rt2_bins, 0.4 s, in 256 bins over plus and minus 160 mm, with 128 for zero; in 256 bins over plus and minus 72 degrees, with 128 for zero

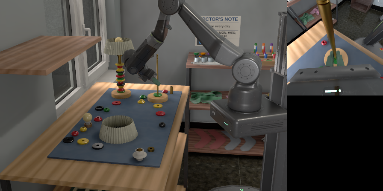R 347 -417 104, -66 -23 -71, -33 94 0, 9. Base. Camera 838 1338 699, -22 -91 -34, -97 24 -2

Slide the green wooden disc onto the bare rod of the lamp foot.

0 117 135 136 128 128 128 255 128 128 128
